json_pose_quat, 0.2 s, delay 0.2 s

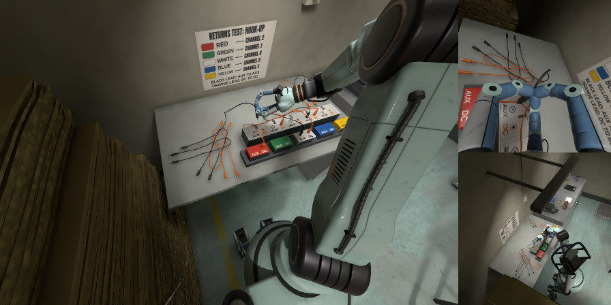R 466 -64 1070, 37 78 -51, 90 -44 -1, 0, tips 0 -10 133, 5 4 132, -5 4 133. Base. Camera 38 188 1503, 51 -17 -85, -31 -95 0
{"arm": {"position": [0.466, -0.064, 1.070], "rotation": [0.265, -0.737, -0.460, -0.417], "gripper": 0.000, "thumb": [0.000, -0.010, 0.133], "index": [0.005, 0.004, 0.132], "middle": [-0.005, 0.004, 0.133]}, "base": [0.000, 0.000, 0.000]}

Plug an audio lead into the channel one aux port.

{"arm": {"position": [0.464, -0.069, 1.015], "rotation": [0.248, -0.714, -0.471, -0.454], "thumb": [0.000, 0.000, 0.125], "index": [-0.008, -0.005, 0.121], "middle": [0.007, -0.004, 0.121]}}
